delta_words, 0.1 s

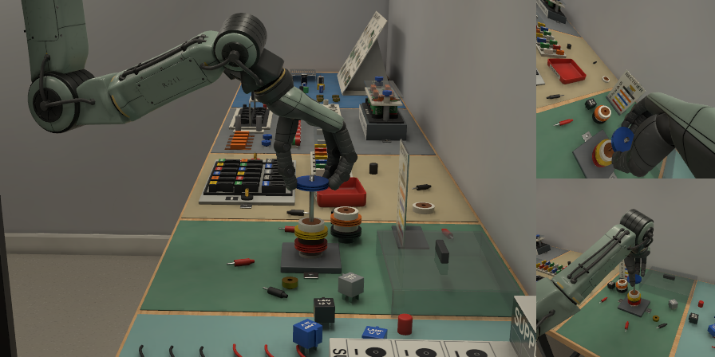R 69 368 1231, 1 100 0, 94 0 33, 47, tips 20 25 149, 27 90 150, 5 91 150, -16 84 145. Camera 515, 0 29 96, 100 0 0

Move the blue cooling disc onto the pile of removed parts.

R right 5 up 36 away 7 cw 1 close 14t501517497i500488498m500494498r500500500
